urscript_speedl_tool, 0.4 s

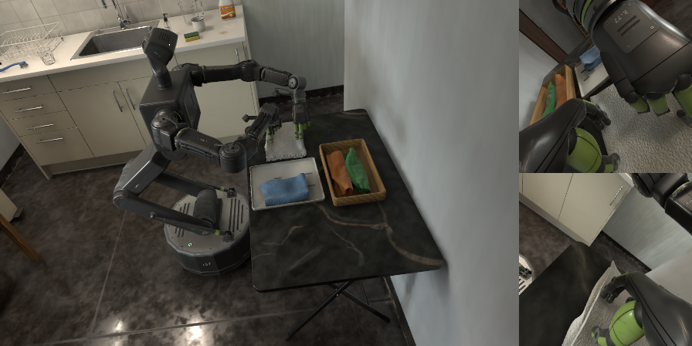R -91 997 1361, 0 100 0, 1 0 100, 45, tips 15 17 124, 23 77 125, 7 77 125, -10 40 66, -21 39 60. L 35 997 1364, -1 100 1, -1 -1 100, 46, tips 15 -17 124, 24 -77 126, 6 -78 125, -10 -40 66, -21 -39 60. Base. Camera 1029, -10 66 74, 99 15 0

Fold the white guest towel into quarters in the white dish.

speedl(in_tool([-0.002, 0.002, 0.029, 0.00, 0.00, 0.00]), a=5) # right
rq_move(134) # right
set_thumb([0.000, 0.000, 0.000]) # right
set_index([0.000, 0.000, 0.000]) # right
set_middle([0.000, 0.000, 0.000]) # right
set_ring([0.000, 0.000, 0.000]) # right
set_little([0.000, 0.000, 0.000]) # right
speedl(in_tool([-0.001, 0.001, 0.029, 0.00, 0.00, 0.00]), a=5) # left
rq_move(133) # left
set_thumb([0.000, 0.000, 0.000]) # left
set_index([0.000, 0.000, 0.000]) # left
set_middle([0.000, 0.000, 0.000]) # left
set_ring([0.000, 0.000, 0.000]) # left
set_little([0.000, 0.000, 0.000]) # left
set_base([0.000, 0.000, 0.000])
